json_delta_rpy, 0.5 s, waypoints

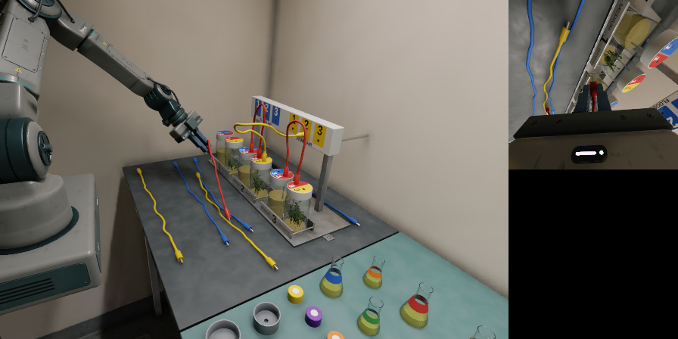R 518 281 134, 61 -25 -75, 74 52 43, 12. Base. Camera 231 -598 495, 44 79 -43, 89 -46 6

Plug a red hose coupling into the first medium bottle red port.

{"arm": {"position": {"x": 60.0, "y": 58.2, "z": 50.7}, "rotation": {"roll": -22.4, "pitch": 3.8, "yaw": 16.8}, "grip": 0.00}, "base": {"forward": 0.2, "left": 0.0, "turn_left": 0.0}}
